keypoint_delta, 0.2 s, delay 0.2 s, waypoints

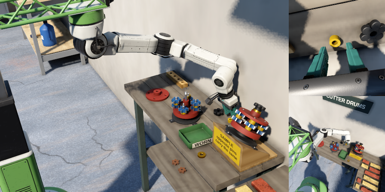R 347 946 1349, 25 96 13, -44 -1 90, 40. Base. Camera 990, -3 52 85, 100 7 0

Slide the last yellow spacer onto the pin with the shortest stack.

R498519498500501498501502498 B500500500
